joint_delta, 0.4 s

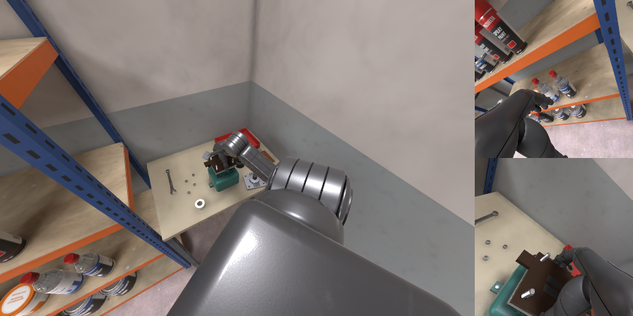R joints -11 30 22 122 18 -81 26, 356 -449 158, 4 -2 -100, 87 -48 5, 89, tips 15 -7 124, 24 97 125, 6 97 125, -10 41 57, -22 41 52. L joints -11 6 -3 136 5 -88 3, 329 198 143, 0 0 -100, -100 8 0, 96, tips 15 12 123, 21 -106 124, 4 -106 125, -13 -107 122, -28 -104 102. Torso joints 384. Base. Head -58 47. Camera 30 -69 715, 36 -57 -74, -85 -53 0

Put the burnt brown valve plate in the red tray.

R505508507514509479502485t501535502i499482501m500483499r500501499l500500500 L499500500501500500500500 B500500500 E500500
